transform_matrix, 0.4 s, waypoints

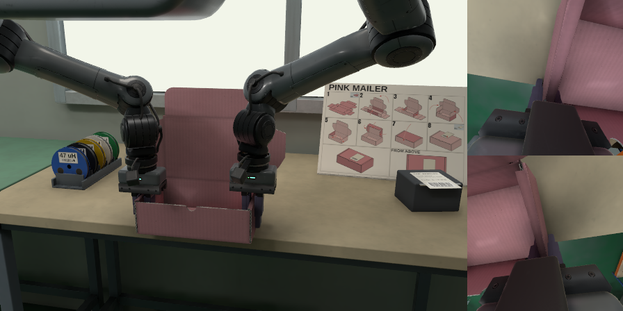R 390 -120 881, 0 1 -100, 2 -100 -1, 14. L 372 123 865, 0 0 -100, 2 -100 0, 13. Base. Camera -471 -266 1285, 94 21 -28, 21 -98 0
right matrix: 1.000 0.024 0.003 0.390 0.023 -1.000 0.007 -0.120 0.003 -0.007 -1.000 0.881; gripper: 0.014
left matrix: 1.000 0.021 0.004 0.372 0.021 -1.000 -0.001 0.123 0.004 0.001 -1.000 0.865; gripper: 0.013
base: 0.000 0.000 0.000

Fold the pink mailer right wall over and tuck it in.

right matrix: 1.000 0.016 0.000 0.386 0.016 -1.000 -0.001 -0.123 0.000 0.001 -1.000 0.855; gripper: 0.007
left matrix: 1.000 0.015 0.000 0.370 0.015 -1.000 0.004 0.125 0.000 -0.004 -1.000 0.863; gripper: 0.004
